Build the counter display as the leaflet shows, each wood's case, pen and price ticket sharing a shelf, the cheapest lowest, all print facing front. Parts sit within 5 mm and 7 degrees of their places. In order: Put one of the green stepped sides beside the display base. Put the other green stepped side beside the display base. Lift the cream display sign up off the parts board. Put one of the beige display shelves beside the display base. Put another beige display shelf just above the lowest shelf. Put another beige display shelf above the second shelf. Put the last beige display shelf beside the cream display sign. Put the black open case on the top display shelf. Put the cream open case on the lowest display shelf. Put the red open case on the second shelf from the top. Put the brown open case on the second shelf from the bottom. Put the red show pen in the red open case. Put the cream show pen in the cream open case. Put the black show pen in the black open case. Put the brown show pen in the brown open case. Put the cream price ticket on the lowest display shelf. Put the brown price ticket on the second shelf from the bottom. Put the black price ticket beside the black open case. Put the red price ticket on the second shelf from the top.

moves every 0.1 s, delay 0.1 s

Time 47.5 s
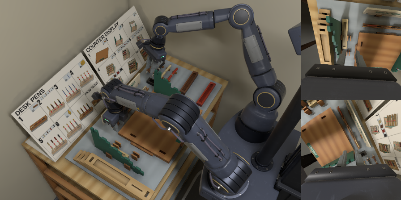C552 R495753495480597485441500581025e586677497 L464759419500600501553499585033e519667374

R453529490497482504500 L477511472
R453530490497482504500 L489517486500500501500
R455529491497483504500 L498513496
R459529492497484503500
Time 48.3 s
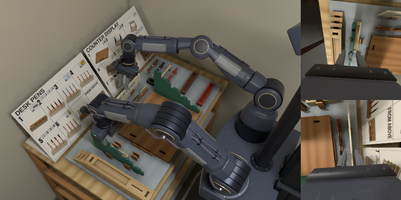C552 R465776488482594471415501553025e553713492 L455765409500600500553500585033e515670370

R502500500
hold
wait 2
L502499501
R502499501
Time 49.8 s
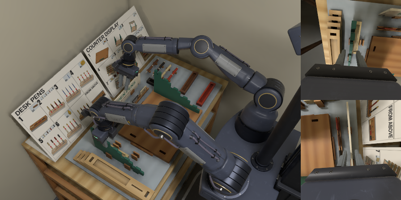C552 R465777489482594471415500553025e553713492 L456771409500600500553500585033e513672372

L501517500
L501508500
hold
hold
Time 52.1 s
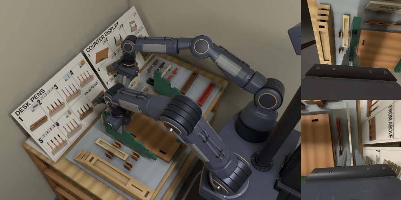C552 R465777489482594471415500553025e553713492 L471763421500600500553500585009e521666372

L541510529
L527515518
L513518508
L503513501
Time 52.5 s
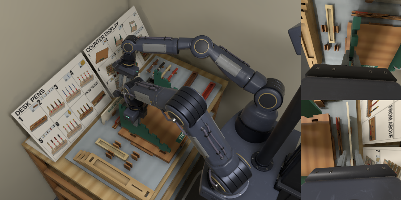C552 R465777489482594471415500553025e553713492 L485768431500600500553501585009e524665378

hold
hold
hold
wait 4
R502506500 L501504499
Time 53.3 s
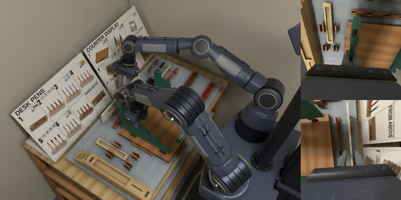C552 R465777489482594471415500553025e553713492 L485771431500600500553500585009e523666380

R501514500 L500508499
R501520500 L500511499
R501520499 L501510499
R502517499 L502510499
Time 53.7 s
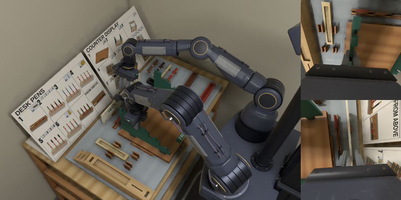C552 R465783489482594471415500553025e552715492 L484774431500600500553500585009e522667381

R502512499 L501509500
R501506500 L501506500
hold
hold
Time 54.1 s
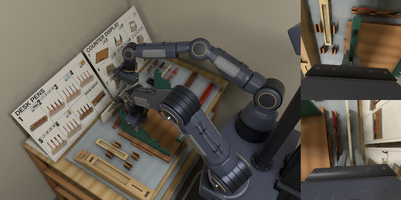C552 R465788489482594471415500553025e552718493 L485777431500600500553500585009e521668382

hold
R502499499500500500475 L501499500500500500513
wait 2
R501499500
hold
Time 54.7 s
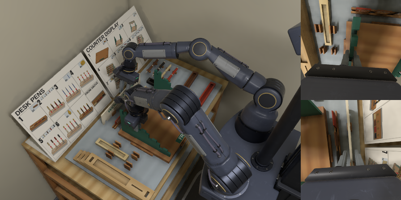C552 R465788489482594471415500553016e552718493 L485777431500600500553500585019e521668382

hold
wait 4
R501491499 L501490499
R501483499 L501481499
R501473499 L501474500
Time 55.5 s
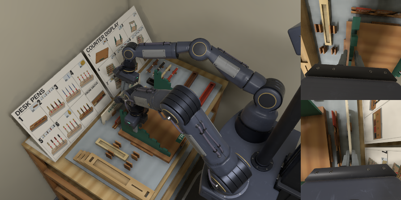C552 R465787489482594471415500553005e552717493 L485776431500600500553500585022e521668382

R502467499 L501474498500500500504
R502457499 L498474491
R503449498 L495478481500500500514
R508446495 L490489467
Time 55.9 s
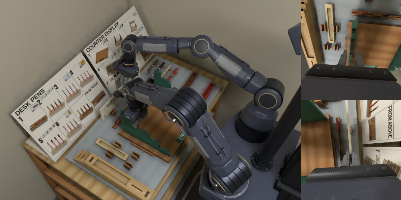C552 R465774489482594471415500553005e553711492 L484766430500600500553500585026e525664377

R513445491 L486501455500500500510
R520450488e520469505 L484509449
R526454484499500500500 L485510448500500500509
R533460481 L485509449
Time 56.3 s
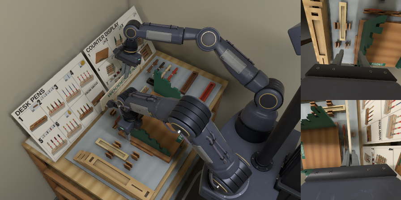C552 R470753486482594471415500553005e558699491 L479765413500600500553500585046e526662367

R537464478 L485509449500499500510
R539471475 L485509450
R538479476 L485512450500500500505
R527495484 L487520458
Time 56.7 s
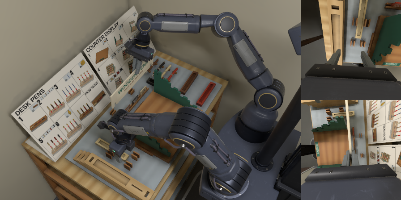C552 R484738478481594471415500553005e573684494 L473769392500600501553499585065e525663358

R514509493 L490529467
R504512499 L495531482
R501505500 L499524494
L501513499
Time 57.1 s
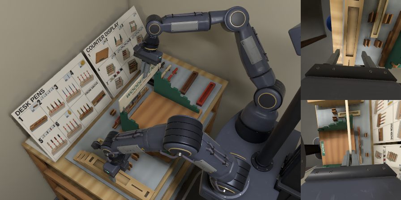C552 R491739473482594471415500553005e580679495 L468779379501600501553499585070e520666356

hold
hold
hold
hold
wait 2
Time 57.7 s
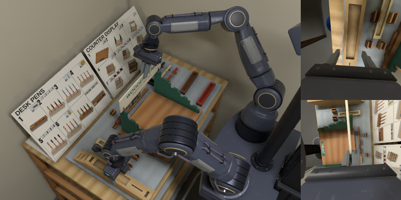C552 R491739473482594471415500553005e580679495 L468783379500600500553499585070e518667357

R501505500 L502509500
R501511500 L502518500
R501515501 L502521500
R501513500 L501516500
R502515500 L501509500500499501500
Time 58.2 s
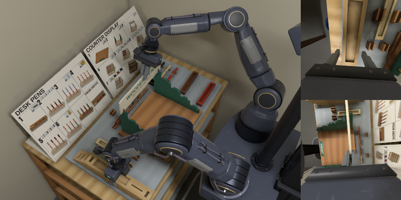C552 R491743473482594471415500553005e579680496 L469789379501600500553499585070e515670358

R502516500
R502518500
R501515500
R501510500
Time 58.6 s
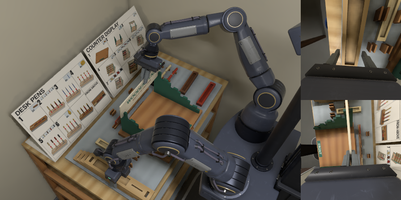C552 R491750473482594471415500553005e579682497 L469791379500600500552500585070e513671359

hold
hold
hold
R501499500500500500515 L501499499500500500460
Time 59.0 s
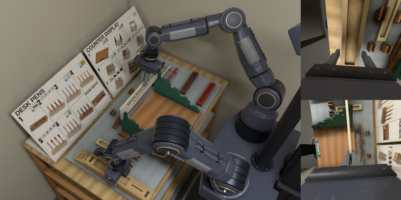C552 R491753474482594471415500553005e578682497 L469791379500600500552500585070e514671359

L501499499500500500460
L501499500500500500460
hold
L501499500500500500460
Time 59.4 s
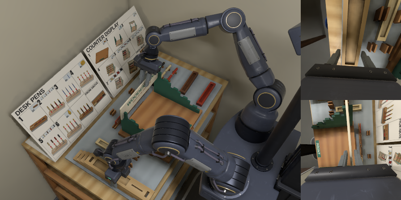C552 R491753474482594471415500553020e578682497 L469791379500600500552500585059e514671359

L501499500500500500490
L501499500500500500490
L501499500500500500490
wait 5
R501488499500501500500 L501490500500497500500
R502476500500502500500 L502480501500493500500
R502462501502508500500 L504470503500487500500
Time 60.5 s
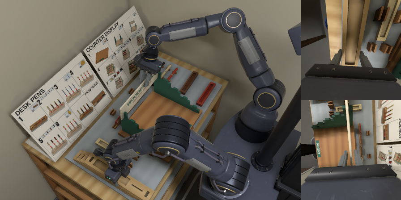C552 R491752474482594471415500553020e578682497 L469790379500600500551500586053e514670359

R503458504503514498500 L507467505500483500500
R506459508503518498500 L511468509500481500500
R509468512503520497500 L515471513500480500500
R514478517503520497500 L522476519499480500500
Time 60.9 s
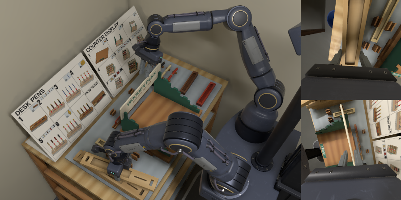C552 R492736475480595477425500566020e582675492 L471778381500600501532499595053e522664358

R517487520503520496500 L527480525500481500500
R520496524503520496500 L534485532500481500500
R522504527502520496497 L538489536500481500500
R526512531502520496500 L541491538500481500500
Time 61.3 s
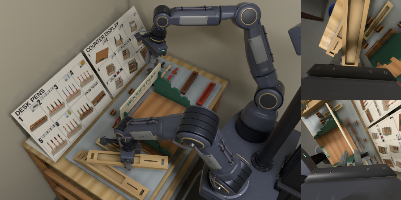C552 R498730483479597487447500585020e588670490 L481770391500600500504500600053e531659359

R528517533502520496500 L542491538500481500500
R530521534502520496500 L542491538501481499500
R530522534501520495500 L542491538501481499500
R531523534501520495500e513501507 L542492539501481500500
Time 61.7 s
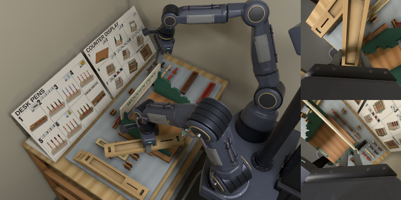C552 R508736496482598495474500596017e596667490 L497766407500600500477500597053e538657363

R530523534500520496500 L542492539500481500500
R530523533500520496500 L541492538500481499500
R530523533500520495497 L541492538500481500500
R529527532500520495500 L541496537501480500500
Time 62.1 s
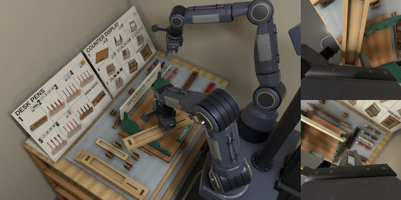C552 R520746511488599500502501600017e601667493 L514763423500600500452500588053e543655369

R527530530500520495496 L538501535501481500500
R524537526499520495500 L533512531501481499500
R521544522499520496500 L529523527500481499500
R516551516499518497500 L521536519500482500500
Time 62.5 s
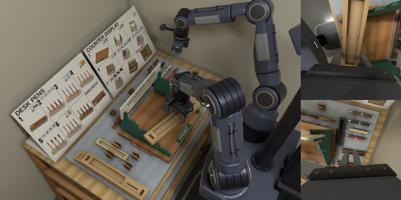C552 R531759523495600501530500595013e601670496 L529764438500600500430500571053e549656381

R511551509499515497500 L513543511501485500500
R506544504499511498500 L506541504501489500500
R502531500500506499500 L501529500
R501515498 L500514498500498500500
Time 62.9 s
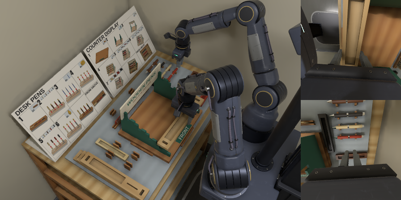C552 R536779529500600500551500586013e595676501 L535780444500600500416500554053e551661397

R501505498500500500500 L500504498
hold
hold
hold
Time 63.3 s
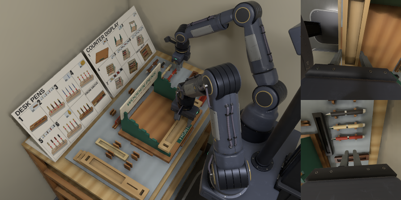C552 R536784529500600500552500585013e593678502 L535784444500600500415500553053e551662400

R500498499
L500499497
hold
hold
hold
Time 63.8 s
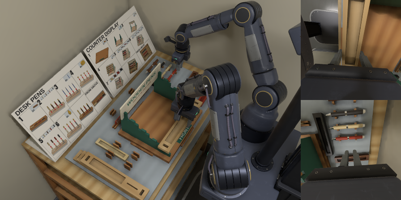C552 R536783529500600500552500585013e593678502 L535784444500600500415500553053e551662400

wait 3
L500504499
L500509499
L500511498
L500510499
L500509499e493505507
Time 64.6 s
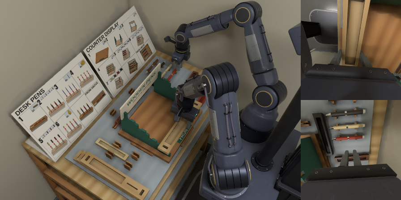C552 R536784529500600500552500585013e593678502 L535787444500600500415500553053e550664402

L500509499
L500505499
L501502499501500500500
hold
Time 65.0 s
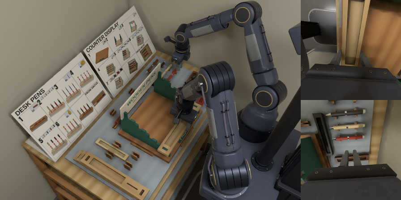C552 R536784529500600500552500585013e593678503 L535791444500600500415500553053e548665405

hold
L500499498500500500511
hold
hold
hold
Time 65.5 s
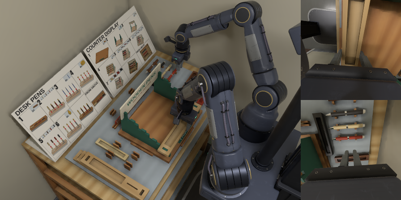C552 R536784529500600500552500585013e593678503 L535791443500600500415500553053e548665404

hold
hold
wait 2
L500487499500502500500
L500474499500505500500
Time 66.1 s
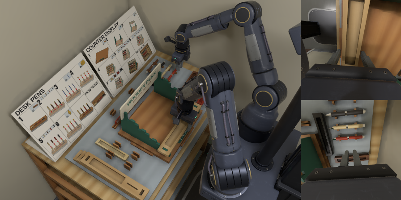C552 R536783529500600500552500585013e593678503 L535791443500600500415500553064e548665404

L498462497500510500500
L495459494500516500500
L490460491500519500500
L485466486500519500500
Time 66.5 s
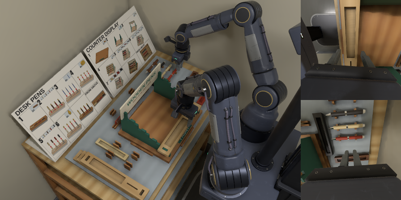C552 R536783529500600500552500585013e593678503 L534778443500600500423500564064e549659393

L480472481500519500500
L474478476500520500500
L469487472499520501500
L464493468499520501503
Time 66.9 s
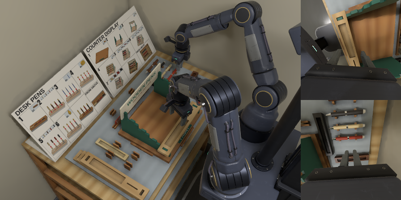C552 R536783529500600500552500585013e593678503 L526766436500600501443500582064e545656379

L461499466500519500500
L458502463500519500500
L457504462500519500500
L457504462500519500500
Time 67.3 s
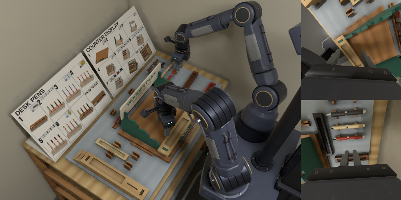C552 R536783529500600500552500585013e593678503 L510765422500600501468500595067e540656369

L457504463500519501500
L457503462499519501500
L457503463499519501500
L457504463500519500503
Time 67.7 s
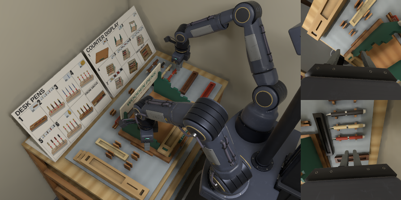C552 R536783529500600500552500585013e593678503 L493766407500600500495500600067e534658362

L457505463500520500500
L458505463500520500500
L462510466500520501500
L466518470500520501500
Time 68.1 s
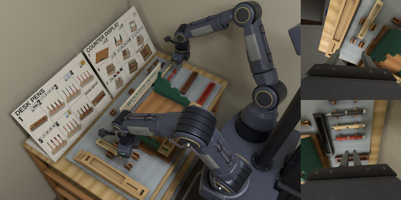C552 R536783529500600500552500585013e593678503 L475768392501600500522499598070e527661358

L476529479500519501500
L483537486500518501500
L493534493500512501500
L498527497500507500500
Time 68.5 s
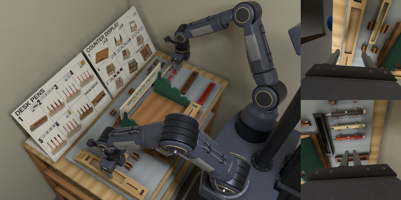C552 R536783529500600500552500585013e593678503 L464779382500600501547499588070e517668358

L501515499500503500500
hold
hold
hold
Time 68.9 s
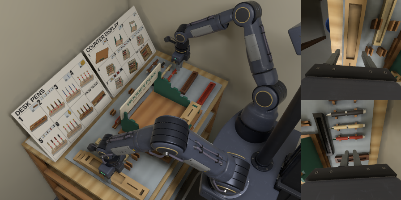C552 R536783529500600500552500585013e593678502 L463787382501600501553499585070e513672359

hold
L501499500
L501499501
hold
hold
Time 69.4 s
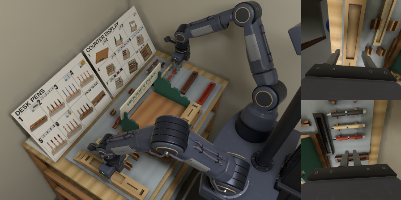C552 R536783529500600500552500585013e593678502 L463787382500600501553499585070e513671359

L501499500
hold
L501501500
L501509499
L501517499
L501520499
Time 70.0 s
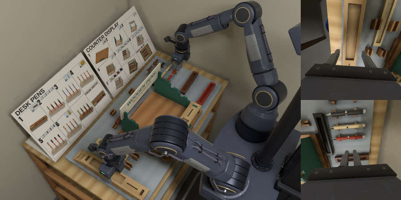C552 R536783529500600500552500585013e593678502 L463789382500600501553499585070e512672359

L501516499
L501509499
hold
hold
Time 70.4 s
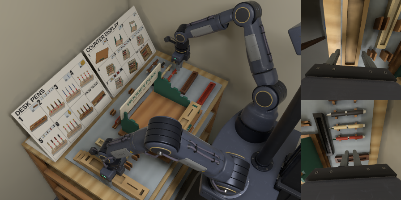C552 R536783529500600500552500585013e593678502 L463795382500600500553499585070e509675361

L501499500500500501460
L501499500500500501460
L501499500500500500460
hold
hold
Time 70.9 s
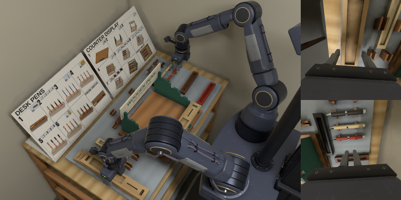C552 R536783529500600500552500585013e593678502 L463795382500600500553500585062e509675361

L501500499500500500460
L501500499500500500490
L501500499500500500490
L501500499500500500490
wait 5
L501488500500497500500
L502475500500493500500
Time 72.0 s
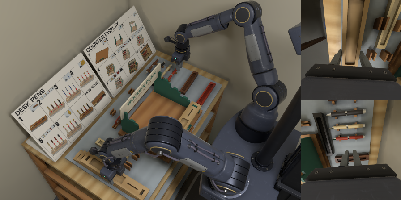C552 R536783529500600500552500585013e593678503 L464795382500600500553500585053e509675361

L504462504500487500500
L507458507500483500500
L511458512500481500500
L515461516500481500500
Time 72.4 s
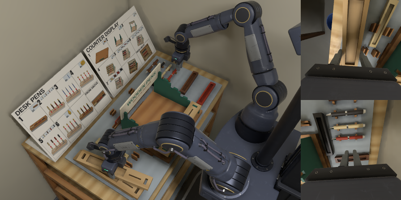C552 R536783529500600500552500585013e593678502 L465780384500600500535500594053e516668360

L520467521500481500500
L524472525500481500500
L529477531500480500500
L533482536500480500500
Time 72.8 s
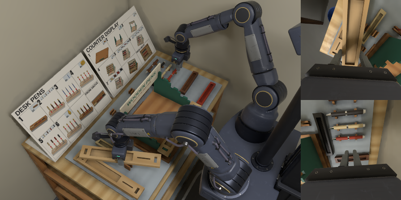C552 R536783529500600500552500585013e593678503 L473767393500600500508500600053e526662360

L535486539500481500500
L537488540500481499500
L537489541501481499500
L538489541501481500500
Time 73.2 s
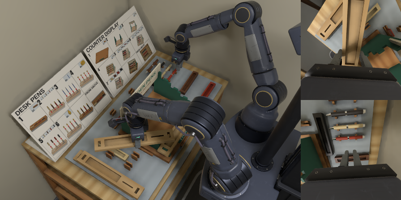C552 R536783529500600500552500585013e593678503 L487761409500600500481500598053e533658364

L538489542500481500500
L538489542500481500500
L537489541501481500500
L538490540501480500500
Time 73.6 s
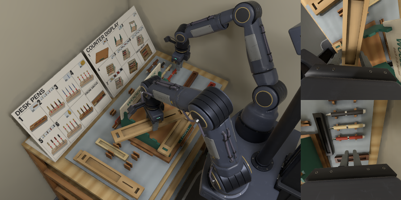C552 R536783529500600500552500585013e593678502 L502757427500600500455500589053e539657371

L536493539500480499500
L534499537500481499500
L530510533501481500500
L527522528501481500500
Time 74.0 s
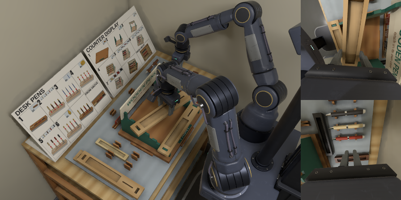C552 R536783529500600500552500585013e593678502 L516756443500600500432500574053e544657381

L519535519500482500500
L512544512500484500500
L505539505501490500500
L502528500501495500500
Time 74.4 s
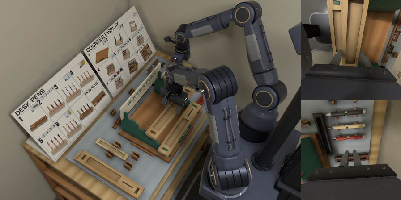C552 R536784529500600500552500585013e593678502 L523771451500600499417500555053e547661395

L500514499
hold
hold
hold
hold
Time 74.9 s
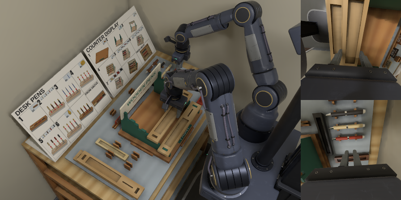C552 R536783529500600500552500585013e593678502 L523777451500600500415500553053e546663400

L500499498
L500499497
hold
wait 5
L500502499501500500500
